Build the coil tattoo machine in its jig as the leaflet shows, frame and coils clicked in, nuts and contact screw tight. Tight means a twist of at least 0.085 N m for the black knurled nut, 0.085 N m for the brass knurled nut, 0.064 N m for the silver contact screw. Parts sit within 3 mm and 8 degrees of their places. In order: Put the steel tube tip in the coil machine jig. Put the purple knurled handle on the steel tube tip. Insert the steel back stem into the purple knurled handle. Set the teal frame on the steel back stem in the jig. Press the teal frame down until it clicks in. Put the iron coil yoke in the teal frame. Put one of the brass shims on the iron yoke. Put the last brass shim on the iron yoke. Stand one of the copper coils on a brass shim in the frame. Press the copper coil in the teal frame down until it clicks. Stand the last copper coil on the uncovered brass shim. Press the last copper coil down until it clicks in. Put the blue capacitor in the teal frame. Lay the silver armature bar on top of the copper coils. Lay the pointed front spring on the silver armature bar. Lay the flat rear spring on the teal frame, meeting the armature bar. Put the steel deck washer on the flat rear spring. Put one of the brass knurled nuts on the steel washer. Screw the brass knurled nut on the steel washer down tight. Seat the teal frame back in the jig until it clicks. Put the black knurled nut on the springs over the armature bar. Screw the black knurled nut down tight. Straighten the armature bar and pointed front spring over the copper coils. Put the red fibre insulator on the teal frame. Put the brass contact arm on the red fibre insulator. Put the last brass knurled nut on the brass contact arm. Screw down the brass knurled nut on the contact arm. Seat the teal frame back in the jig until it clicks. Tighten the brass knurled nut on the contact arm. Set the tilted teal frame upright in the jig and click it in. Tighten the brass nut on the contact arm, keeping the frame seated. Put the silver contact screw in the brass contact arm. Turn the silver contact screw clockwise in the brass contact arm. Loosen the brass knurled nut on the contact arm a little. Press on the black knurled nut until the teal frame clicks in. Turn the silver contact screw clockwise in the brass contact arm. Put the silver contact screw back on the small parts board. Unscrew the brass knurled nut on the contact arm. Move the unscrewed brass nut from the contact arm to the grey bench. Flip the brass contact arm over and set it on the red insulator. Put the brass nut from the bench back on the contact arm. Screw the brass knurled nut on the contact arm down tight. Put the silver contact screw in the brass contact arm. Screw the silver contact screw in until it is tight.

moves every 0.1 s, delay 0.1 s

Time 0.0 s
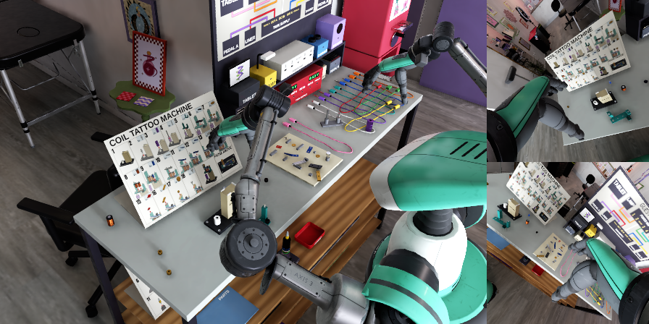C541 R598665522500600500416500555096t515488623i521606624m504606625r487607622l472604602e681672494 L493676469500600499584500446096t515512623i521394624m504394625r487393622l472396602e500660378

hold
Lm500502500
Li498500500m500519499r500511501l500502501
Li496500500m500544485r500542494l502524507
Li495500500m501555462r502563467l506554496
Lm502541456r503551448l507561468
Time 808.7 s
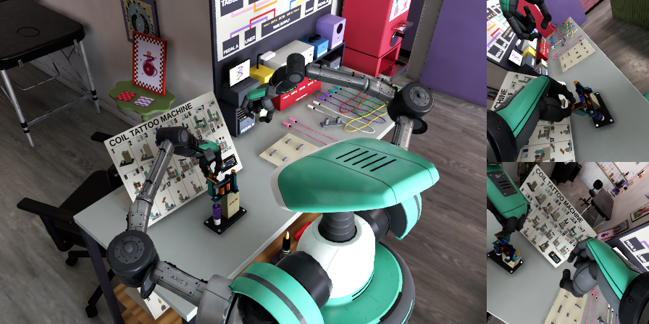C541 R507687520500600499415501553007t517531606i518563608m507544574r490540566l478539560e610660502 L473711487505600501442503419000t504463624i526445625m506456572r491460565l478461558e442681388

Lt508507500i492494500
Lt512506500i489495500
Lt510502499i491498499
Lt506497499i496503499
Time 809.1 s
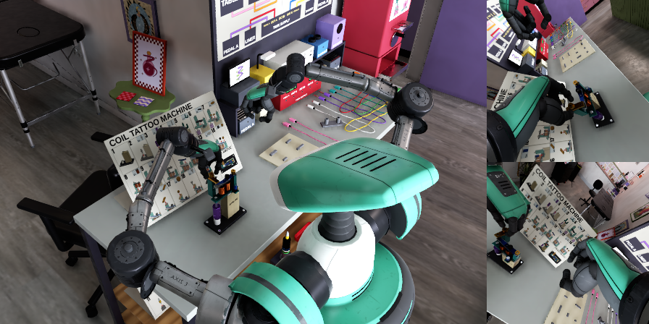C541 R507687520500600499415501553007t517531606i518563608m507544574r490540566l478539560e610660502 L473711487505600501442503419007t511469625i520438626m506456572r491460565l478461558e442681388

Lt502491498i499509498
Lt501489498i501511498
Lt498491498
Li502509498
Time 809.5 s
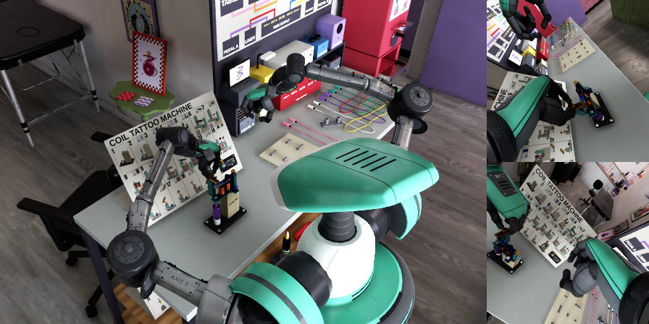C541 R507687520500600499415501553007t517531606i518563608m507544574r490540566l478539560e610660502 L473711487505600501442503419002t516466624i516441625m506456572r491460565l478461558e442681388

Lt497491498
Li503509497
Lt498490498i504510497
Lt498489498i504510497
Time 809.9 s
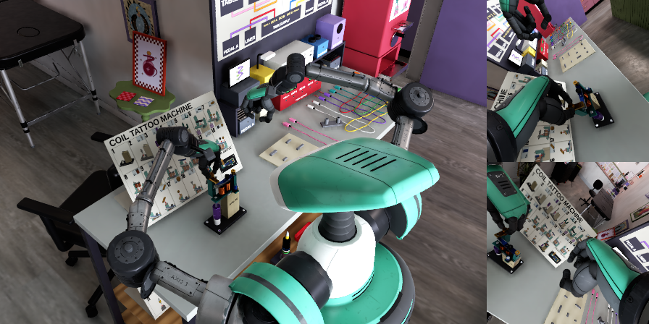C541 R507687520500600499415501553007t517531606i518563608m507544574r490540566l478539560e610660502 L473711487505600501442503419002t513466624i517442625m506456572r491460565l478461558e442681388

Lt498489498i503510497
Lt499489498i501510497
Lt501489498i500510497
Lt497499500i502501500
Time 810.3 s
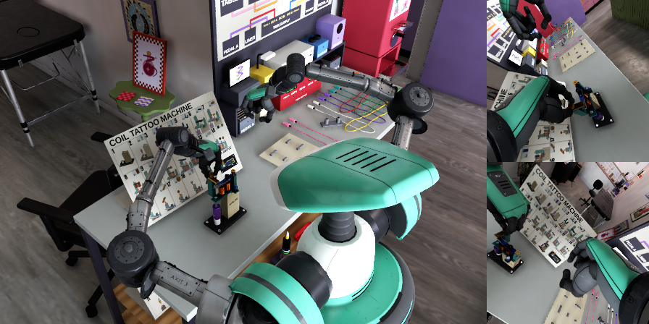C541 R507687520500600499415501553007t517531606i518563608m507544574r490540566l478539560e610660502 L473711487505600501442503419000t508463624i523444625m506456572r491460565l478461558e442681388

Lt495501500i504499500
Lt496502500i504498500
Lt500504500i501496500
Lt506506500i494494500
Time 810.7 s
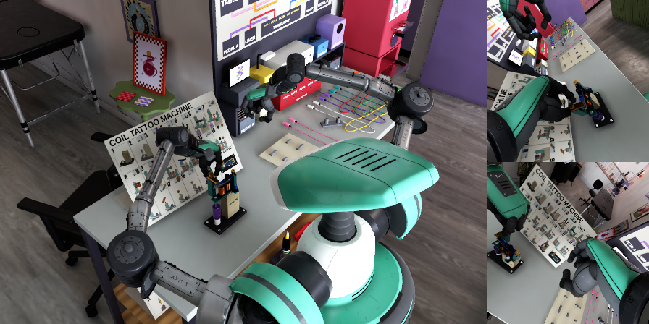C541 R507688520500600499415501553007t517531606i518563608m507544574r490540566l478539560e610661502 L473711487505600501442503419000t503463624i528444625m506456572r491460565l478461558e442681388

Lt511507500i489494500
Lt511505500i489496500
Lt507500499i494501499
Lt504493499i499507499
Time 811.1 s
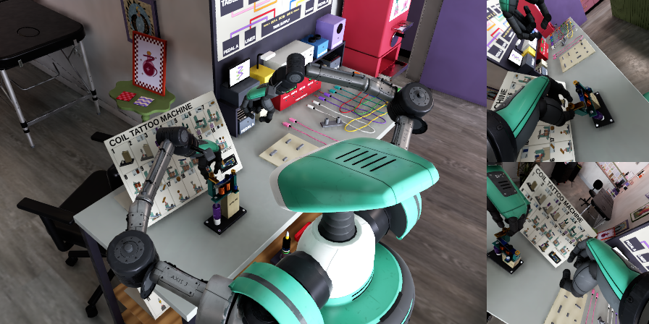C541 R507687520500600499415501553007t517531606i518563608m507544574r490540566l478539560e610660502 L473711487505600501442503419008t513470625i518437625m506456572r491460565l478461558e442681388

Lt501489498i501511498
Lt499490498i502510498
hold
Lt498491498i502509497
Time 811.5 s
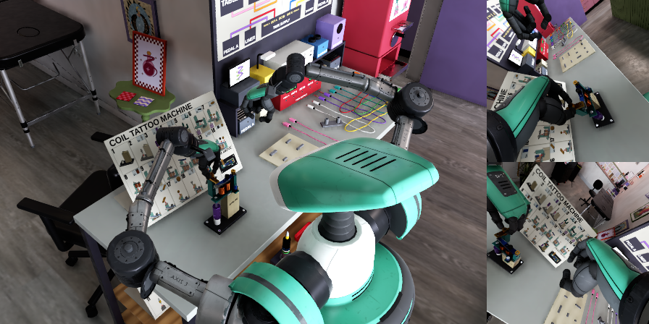C541 R507687520500600499415501553007t517531606i518563608m507544574r490540566l478539560e610660502 L473711487505600501442503419002t515466624i517441625m506456572r491460565l478461558e442681388

Lt498491498i502509497
Lt497490498i503510497
Lt497489497i503510497
Lt497489498i503510497
Lt499489498i502510497
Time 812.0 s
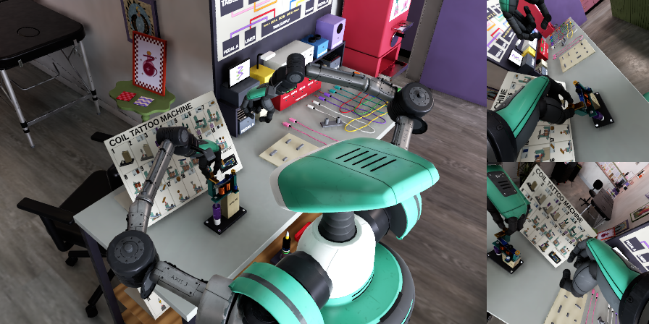C541 R507687520500600499415501553007t517531606i518563608m507544574r490540566l478539560e610660502 L473711487505600501442503419001t512465624i520442625m506456572r491460565l478461558e442681388

Lt500489498i501510497
Lt497498500i502502500
Lt496500500i503500500
Lt495502500i504498500
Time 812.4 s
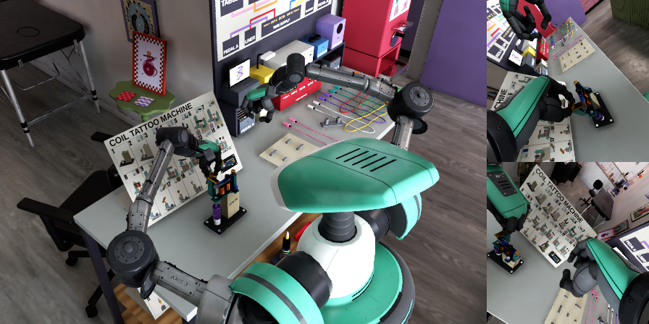C541 R507687520500600499415501553007t517531606i518563608m507544574r490540566l478539560e610660502 L473711487505600501442503419000t507462624i524445625m506456572r491460565l478461558e442681388

Lt498503500i502497500
Lt503506500i497494500
Lt509507500i491494500
Lt512505500i489495500
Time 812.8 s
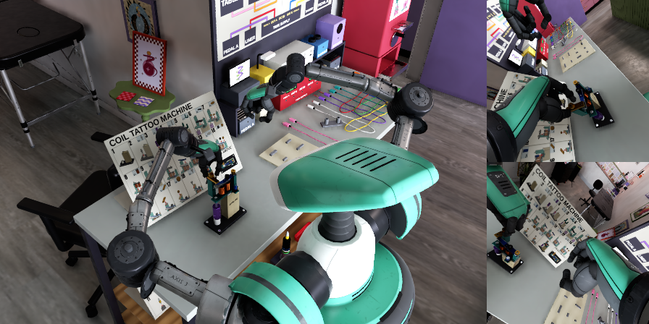C541 R507687520500600499415501553007t517531606i518563608m507544574r490540566l478539560e610660502 L473711487505600501442503419002t504465625i527441625m506456572r491460565l478461558e442681388

Lt510501499i492499499
Lt506496499i497505499
L500500500t502491498i500510498
Lt500489498i501511498
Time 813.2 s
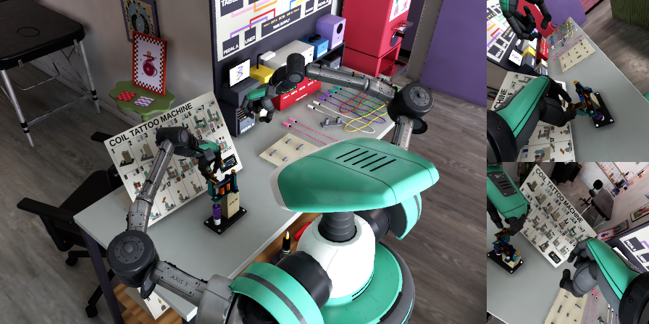C541 R507687520500600499415501553007t517531606i518563608m507544574r490540566l478539560e610660502 L473711487505600501442503419006t516468624i516439625m506456572r491460565l478461558e442681388

Lt498491498
Li502509498
Lt497491498i503509497
Lt497490498
Li504510497
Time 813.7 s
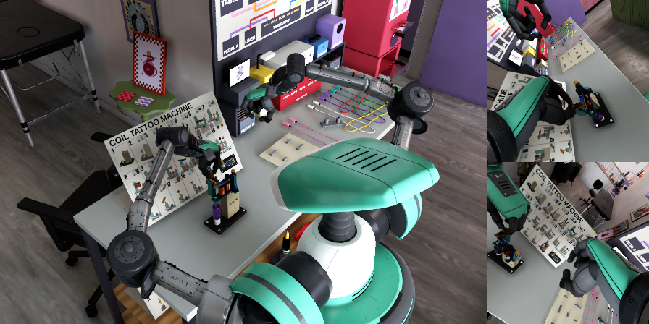C541 R507687520500600499415501553007t517531606i518563608m507544574r490540566l478539560e610660502 L473711487505600501442503419002t515466624i517442625m506456572r491460565l478461558e442681388

Lt497489497
Lt498488497i503510497
Lt499489498i501510497
Lt501489498i500510497
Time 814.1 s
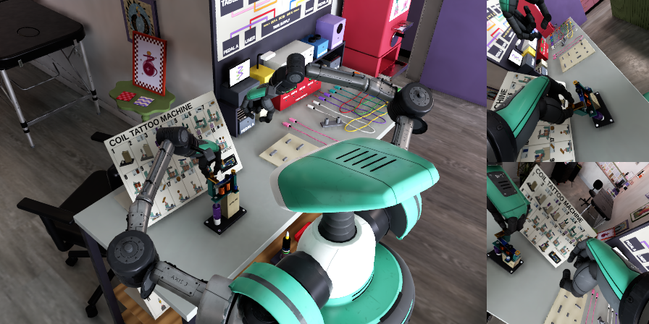C541 R507687520500600499415501553007t517531606i518563608m507544574r490540566l478539560e610661502 L473711487505600501442503419000t509464624i522443625m506456572r491460565l478461558e442681388

Lt496499500i502501500
Lt495501500i505498500
Lt496503500i504497500
Lt501505500i500495500
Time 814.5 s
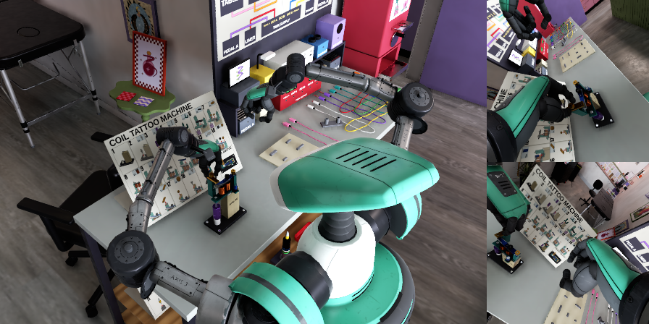C541 R507687520500600499415501553007t517531606i518563608m507544574r490540566l478539560e610661502 L473711487505600501442503419000t504463624i527444625m506456572r491460565l478461558e442681388

Lt507507500i493494500
Lt512506500i489495500
Lt511503500i490498500
Lt506498499i494502499
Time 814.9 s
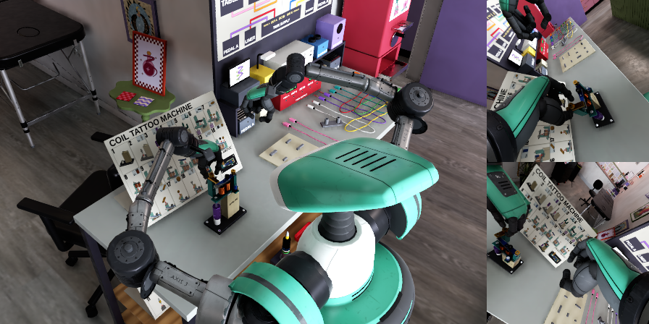C541 R507687520500600499415501553007t517531606i518563608m507544574r490540566l478539560e610660502 L473711487505600501442503419008t512470624i519438625m506456572r491460565l478461558e442681388

Lt503492499i499508499
Lt501489498i501511498
Lt498491498i501510498
Lt498491498
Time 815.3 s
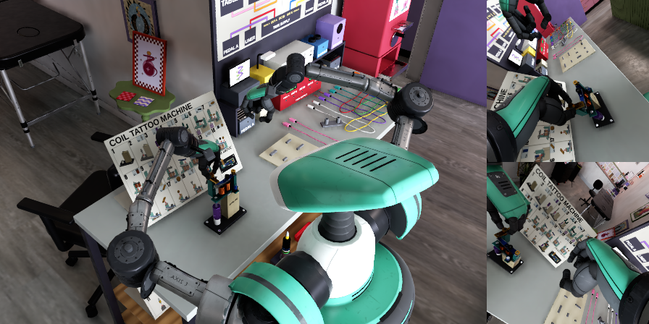C541 R507687520500600499415501553007t517531606i518563608m507544574r490540566l478539560e610660502 L473711487505600501442503419002t516466624i516441625m506456572r491460565l478461558e442681388

Lt498491498i503509497
Lt498491498
Lt498490498i504510497
Lt497489498i503510497
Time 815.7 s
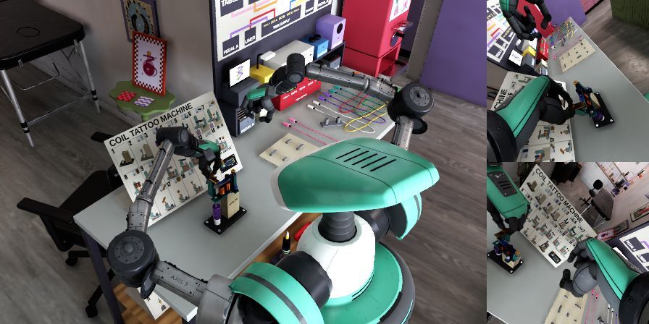C541 R507687520500600499415501553007t517531606i518563608m507544574r490540566l478539560e610660502 L473711487505600501442503419002t514466624i518442625m506456572r491460565l478461558e442681388

Li503510497
Lt499488498i502511497
Lt501489498
Lt497498500i502502500
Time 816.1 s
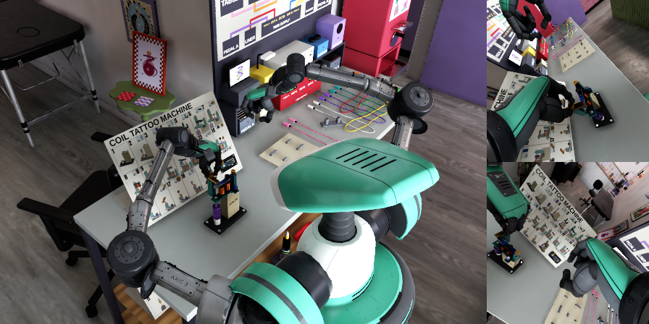C541 R507687520500600499415501553007t517531606i518563608m507544574r490540566l478539560e610660502 L473711487505600501442503419000t508463625i524445625m506456572r491460565l478461558e442681388

Lt495501500i503499500
Lt495502499i504498499
Lt499504499i501496499
Lt505506500i496494500
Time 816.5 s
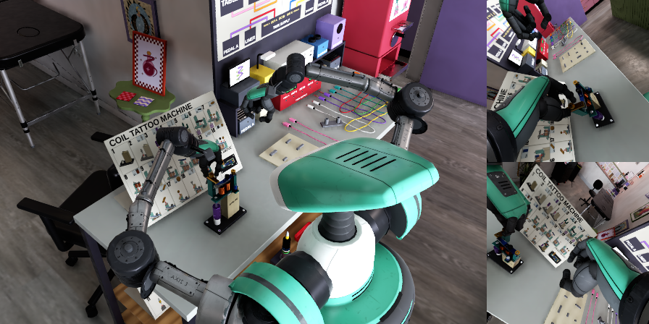C541 R507688520500600499415501553007t517531606i518563608m507544574r490540566l478539560e610661502 L473711487505600501442503419000t503464624i528443625m506456572r491460565l478461558e442681388

Lt510507500i490494500
Lt512505500i489496500
Lt509500500i493500500
Lt504494499i497506499
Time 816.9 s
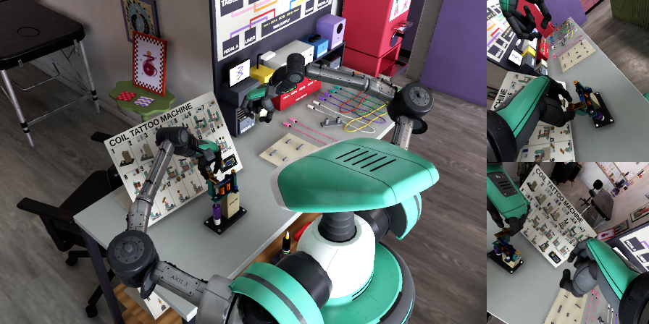C541 R507687520500600499415501553007t517531606i518563608m507544574r490540566l478539560e610660502 L473711487505600501442503419008t515470624i516437625m506456572r491460565l478461558e442681388

Lt501490498i500510498
Lt500489498i501511498
Lt498491498
Li502509498
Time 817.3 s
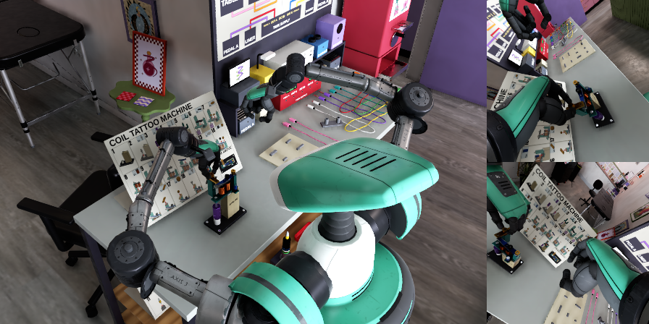C541 R507687520500600499415501553007t517531606i518563608m507544574r490540566l478539560e610660502 L473711487505600501442503419002t515466624i516441625m506456572r491460565l478461558e442681388

Lt497491498i503509497
Lt498490498i504509497
Lt498489498i504510497
Lt498489498i503510497
Lt498489498i502510497
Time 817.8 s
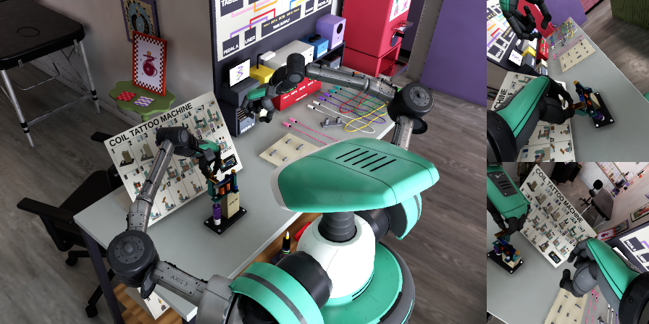C541 R507687520500600499415501553007t517531606i518563608m507544574r490540566l478539560e610660502 L473711487505600501442503419001t512465625i520442626m506456572r491460565l478461558e442681388

Lt500489498i501511497
hold
Lt496500500i503500500
Lt495502500i504498500
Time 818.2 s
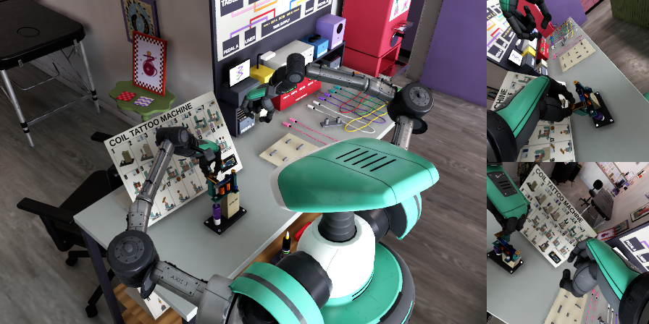C541 R507687520500600499415501553007t517531606i518563608m507544574r490540566l478539560e610660502 L473711487505600501442503419000t507462625i525445626m506456572r491460565l478461558e442681388

Lt497503499i503497499
Lt502505500i498495500
Lt508507500i492493500
Lt512506500i489494500
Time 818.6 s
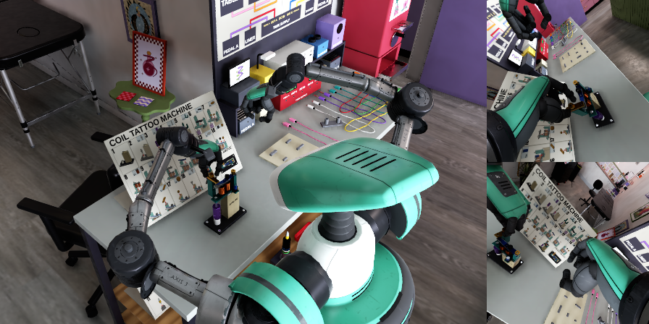C541 R507687520500600499415501553007t517531606i518563608m507544574r490540566l478539560e610660502 L473711487505600501442503419001t504465624i527442625m506456572r491460565l478461558e442681388

Lt510502500i491498500
Lt506497499i496504499
Lt502491498i499509498
Lt501489498i501511498
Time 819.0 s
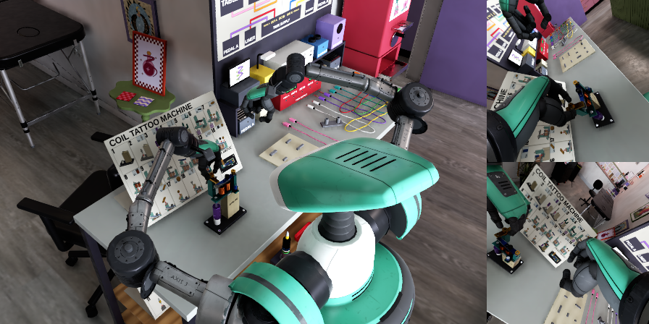C541 R507687520500600499415501553007t517531606i518563608m507544574r490540566l478539560e610660502 L473711487505600501442503419007t516469624i516438625m506456572r491460565l478461558e442681388

Lt498491498i501509498
Li502509498
Lt497491498
Lt497491498i503509497
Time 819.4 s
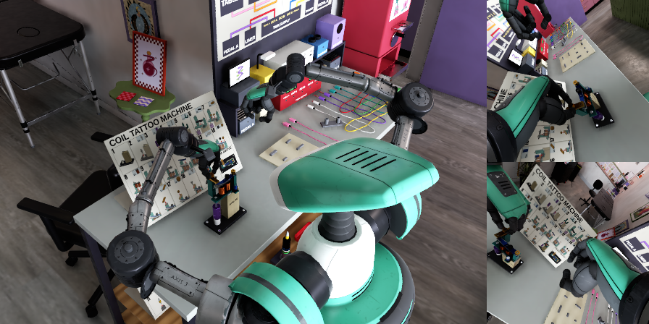C541 R507687520500600499415501553007t517531606i518563608m507544574r490540566l478539560e610660502 L473711487505600501442503419002t515466624i516442625m506456572r491460565l478461558e442681388

Lt497490498i503509497
Lt498489497i504510497
Li503510497
Lt499489498i502510497
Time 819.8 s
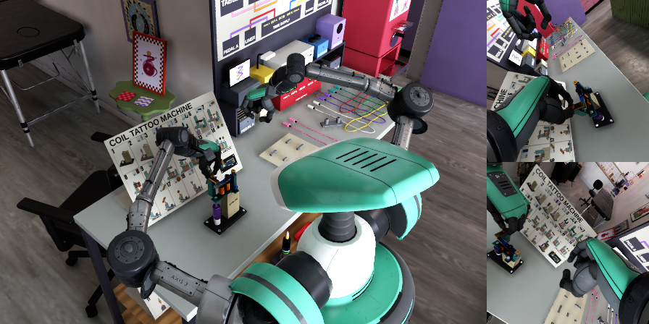C541 R507687520500600499415501553007t517531606i518563608m507544574r490540566l478539560e610660502 L473711487505600501442503419000t511465624i520443625m506456572r491460565l478461558e442681388

Lt500489498i500510497
Lt496498500i502502500
Lt495501500i504499500
Lt496502500i505498500
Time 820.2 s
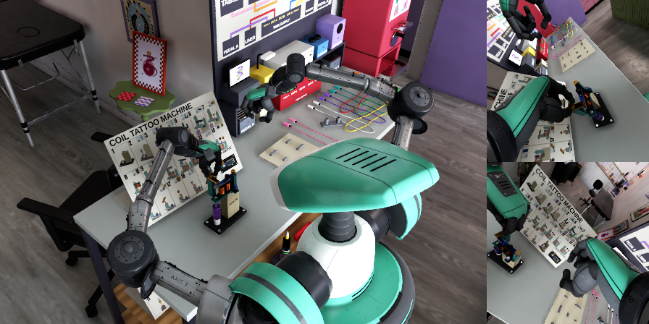C541 R507687520500600499415501553007t517531606i518563608m507544574r490540566l478539560e610660502 L473711487505600501442503419000t506462624i524445625m506456572r491460565l478461558e442681388

Lt500504500i501496500
Lt506506500i495494500
Lt511507500i489494500
Lt511505500i489496500
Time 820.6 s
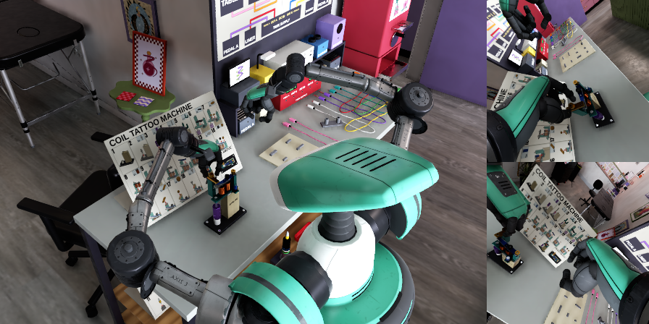C541 R507687520500600499415501553007t517531606i518563608m507544574r490540566l478539560e610661502 L473711487505600501442503419003t505466624i526441625m506456572r491460565l478461558e442681388

Lt507500499i493501499
Lt503493499i498507499
Lt501489498i501511498
Lt499490498i502510498
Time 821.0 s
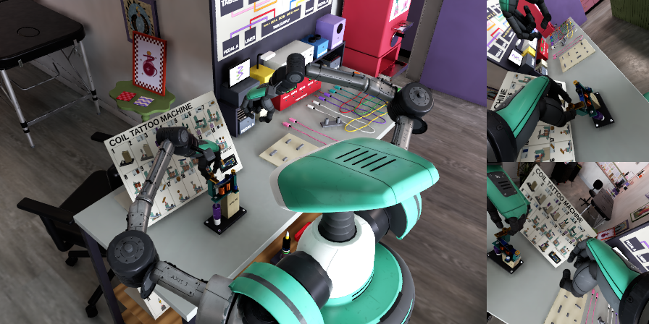C541 R507687520500600499415501553007t517531606i518563608m507544574r490540566l478539560e610660502 L473711487505600501442503419004t516467624i516441625m506456572r491460565l478461558e442681388

hold
Lt498491498i502509497
Lt498491498i503509497
Lt497490498i503510497
Li504510497
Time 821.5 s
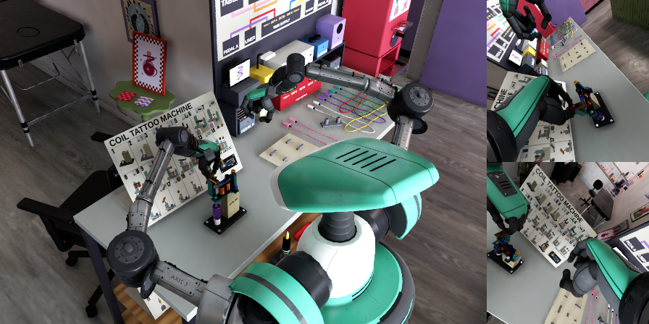C541 R507687520500600499415501553007t517531606i518563608m507544574r490540566l478539560e610660502 L473711487505600501442503419002t513466624i518442625m506456572r491460565l478461558e442681388

Lt498489498i503510497
Lt499489498i502511497
Lt500489498
Lt498498500i502502500
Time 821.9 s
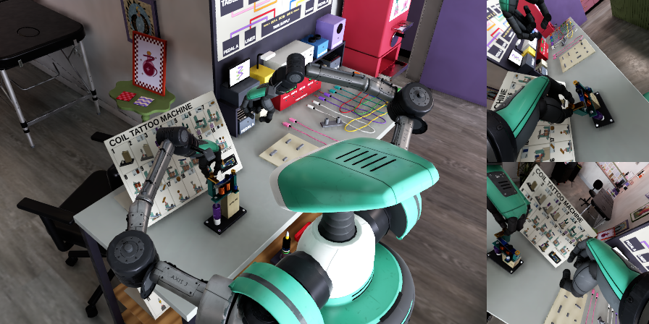C541 R507687520500600499415501553007t517531606i518563608m507544574r490540566l478539560e610660502 L473711487505600501442503419000t508463624i523444625m506456572r491460565l478461558e442681388

Lt496500500i503499500
Lt495502500i504498500
Lt498503500i502497500
Lt503506500i497495500
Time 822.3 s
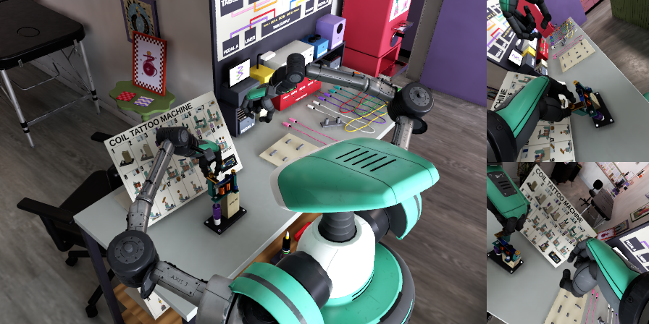C541 R507687520500600499415501553007t517531606i518563608m507544574r490540566l478539560e610661502 L473711487505600501442503419000t504463624i527444625m506456572r491460565l478461558e442681388

Lt509507500i491494500
Lt512505500i489495500
Lt510501499i492499499
Lt505496499i496505499
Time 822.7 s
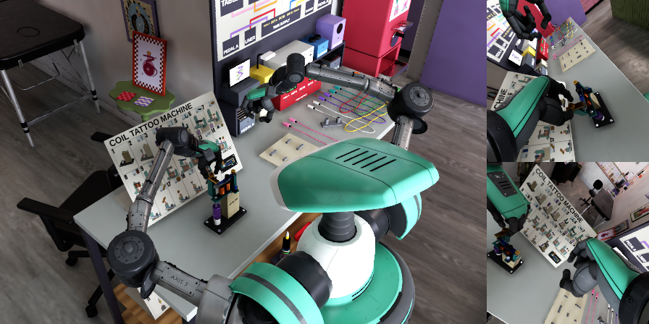C541 R507687520500600499415501553007t517531606i518563608m507544574r490540566l478539560e610660502 L473711487505600501442503419008t511469625i519438626m506456572r491460565l478461558e442681388

Lt502491498i500510498
Lt500489498i501511498
Lt498491498
Li502509497
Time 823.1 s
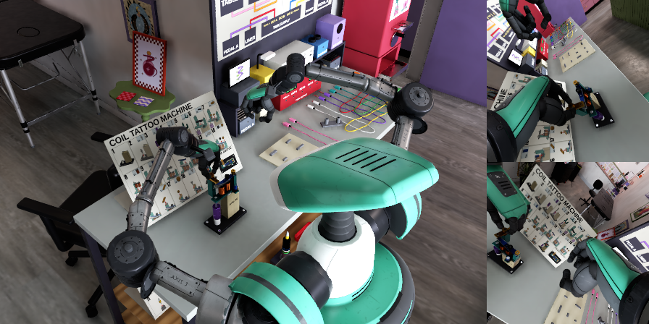C541 R507687520500600499415501553007t517531606i518563608m507544574r490540566l478539560e610660502 L473711487505600501442503419002t516466624i516442625m506456572r491460565l478461558e442681388

Lt498491498i503509497
Lt498490498i504509497
Lt498490498i504510497
Lt497489498i503510497
Lt498489498i502510497
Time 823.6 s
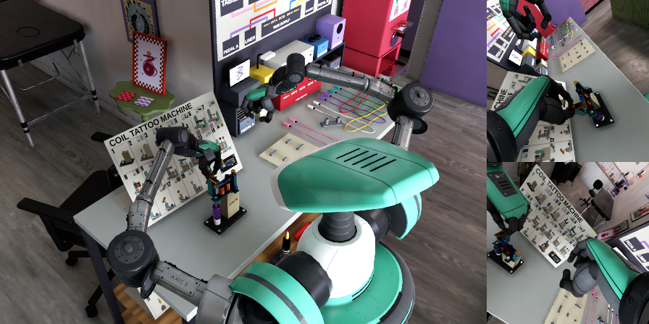C541 R507687520500600499415501553007t517531606i518563608m507544574r490540566l478539560e610660502 L473711487505600501442503419001t513465624i520442625m506456572r491460565l478461558e442681388

Lt499488498i501510497
Li500510497
Lt497499500i503501500
Lt495502500i504498500
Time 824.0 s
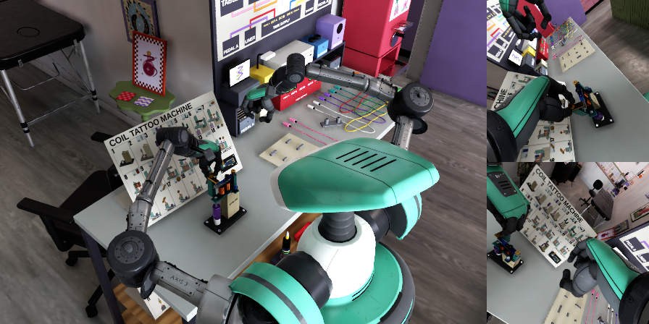C541 R507687520500600499415501553007t517531606i518563608m507544574r490540566l478539560e610660502 L473711487505600501442503419000t507462625i524445625m506456572r491460565l478461558e442681388

Lt496503500i503497500
Lt501505500i499495500
Lt507507500i493494500
Lt512506500i489494500
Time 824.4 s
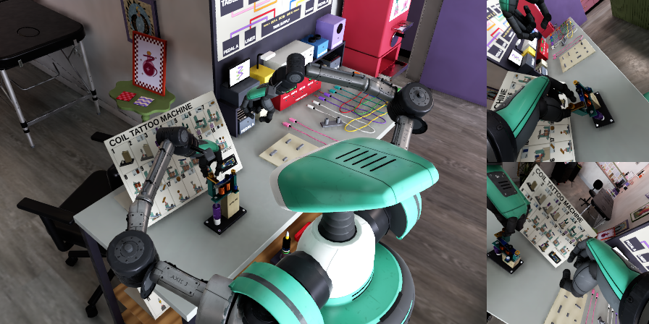C541 R507688520500600499415501553007t517531606i518563608m507544574r490540566l478539560e610661502 L473711487505600501442503419000t503465625i528442625m506456572r491460565l478461558e442681388

Lt510503499i490497500
Lt507498499i495502499
Lt503492499i499508499
Lt501489498i501511498
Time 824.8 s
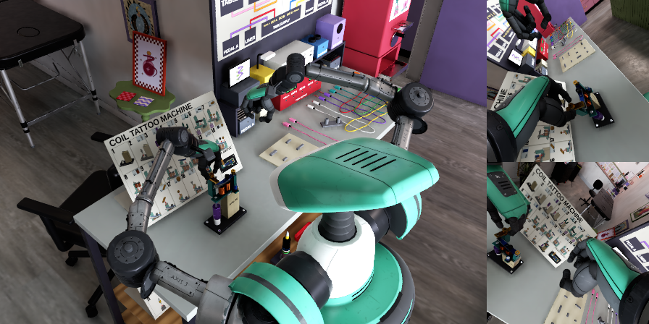C541 R507687520500600499415501553007t517531606i518563608m507544574r490540566l478539560e610660502 L473711487505600501442503419007t516469624i516438625m506456572r491460565l478461558e442681388

Lt498491498i501510498
Lt498491498
Lt498491498i503509497
Lt498491498
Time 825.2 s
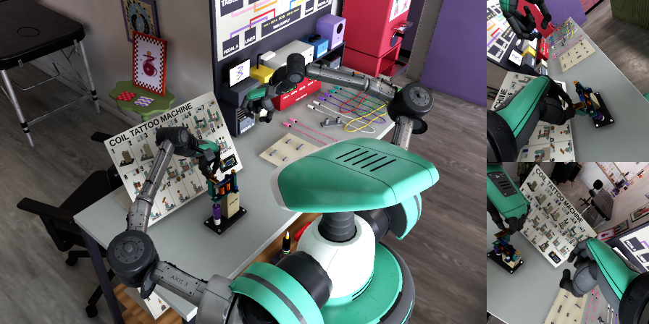C541 R507687520500600499415501553007t517531606i518563608m507544574r490540566l478539560e610660502 L473711487505600501442503419002t515466624i516442625m506456572r491460565l478461558e442681388

Lt498490497i504510497
Lt497489497i503510497
Li503510497
Lt498488498i501511497
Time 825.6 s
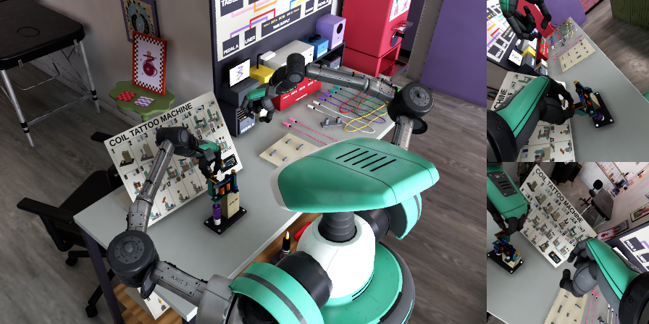C541 R507687520500600499415501553007t517531606i518563608m507544574r490540566l478539560e610660502 L473711487505600501442503419000t510464624i522443625m506456572r491460565l478461558e442681388

L500500500i500510497
Lt497498500i502502500
Lt495500500i504499500
Lt496502500i505498500
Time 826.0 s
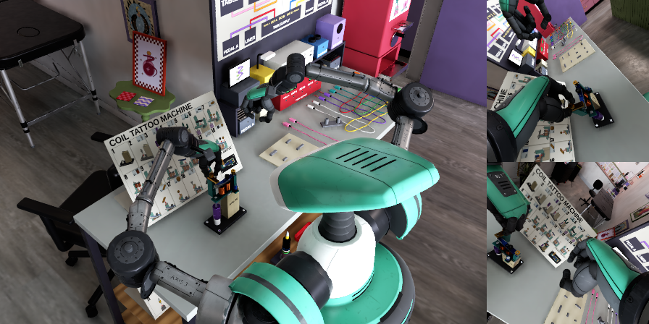C541 R507687520500600499415501553007t517531606i518563608m507544574r490540566l478539560e610660502 L473711487505600501442503419000t506463624i525445626m506456572r491460565l478461558e442681388

Lt499504500i502496500
Lt505506500i496494500
Lt510506500i490494500
Lt512505500i489496500
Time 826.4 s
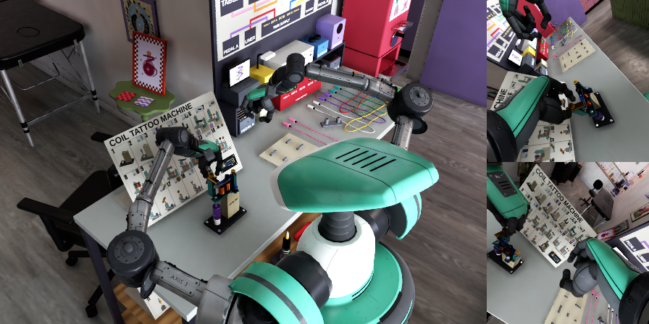C541 R507687520500600499415501553007t517531606i518563608m507544574r490540566l478539560e610660502 L473711487505600501442503419006t508468624i523439626m506456572r491460565l478461558e442681388

Lt508500499i492500499
Lt504495499i497506499
Lt501490498i500510498
Lt501489498i502511498
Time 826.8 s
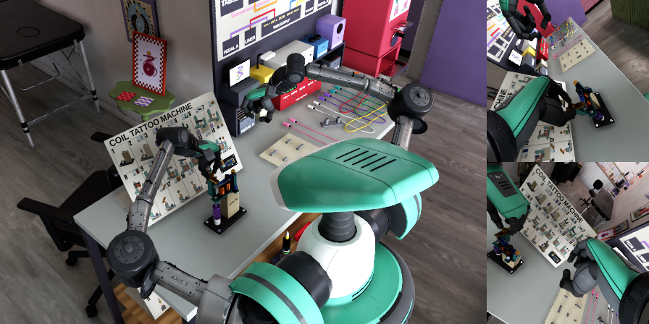C541 R507687520500600499415501553007t517531606i518563608m507544574r490540566l478539560e610660502 L473711487505600501442503419003t516467624i516441625m506456572r491460565l478461558e442681388

Lt498491498
hold
Lt497491498i502509497
Lt498490498i503510497
Lt498490498i504510497
